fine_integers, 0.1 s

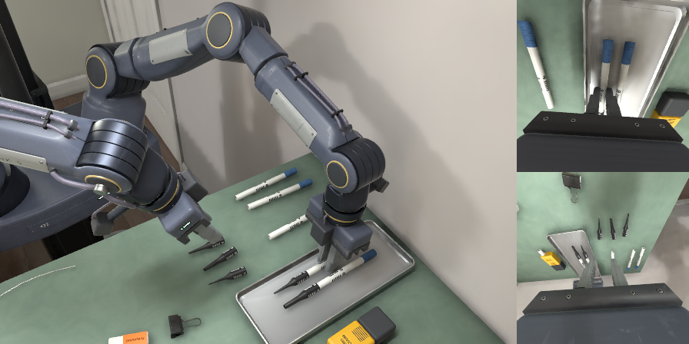R 534 104 155, 8 46 -88, -98 17 0, 28. L 637 279 19, -2 -11 -99, 99 -11 0, 11. Camera 947 -128 728, -56 45 -70, 64 77 -1
53427,10354,15463,-17568,20965,4410,2795,63655,27908,1923,22868,20440,-1306,1089

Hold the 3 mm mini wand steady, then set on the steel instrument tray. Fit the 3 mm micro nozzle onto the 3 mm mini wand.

53423,10365,15470,-17567,20959,4412,2795,63644,27802,1922,22870,20439,-1305,2589
